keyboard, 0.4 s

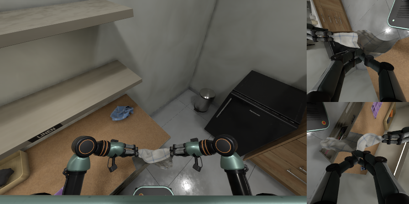R 95 585 171, -71 70 8, -69 -72 8, 0, tips 0 -7 145, 12 1 145, -12 4 146. L -84 585 171, 71 70 10, -69 72 -9, 0, tips 0 12 143, 12 3 144, -12 4 144. Base. Head 0 50. Camera 1682, 0 77 64, 100 0 0

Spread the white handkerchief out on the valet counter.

R> a1 r12 L> r11
